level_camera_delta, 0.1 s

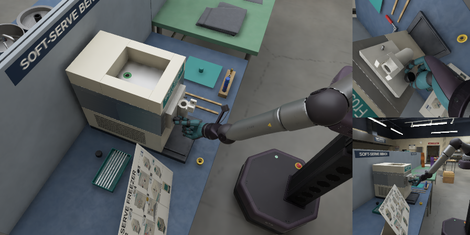R 49 933 601, -94 1 35, 12 94 31, 6, tips -2 31 124, 32 59 125, 6 45 71, -10 42 62, -21 41 56. Base. Camera 1188, 3 83 55, 100 -4 0

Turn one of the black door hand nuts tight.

R500500500500500500494t515511500i492488497m500500499r500500499l500500499 B500500500
